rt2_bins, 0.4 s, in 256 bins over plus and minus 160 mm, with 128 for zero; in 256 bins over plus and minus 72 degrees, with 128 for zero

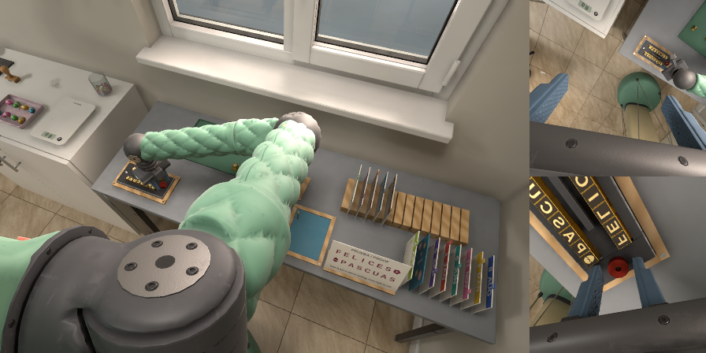R 594 115 807, 0 -1 -100, 79 -61 1, 35. L 678 426 1416, 0 0 -100, 0 -100 0, 110. Base. Camera 46 -337 1783, 51 7 -85, 7 -100 -4

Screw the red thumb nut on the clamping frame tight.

0 128 127 128 128 128 210 173 128 128 128 128 128 128 0 128 128 128
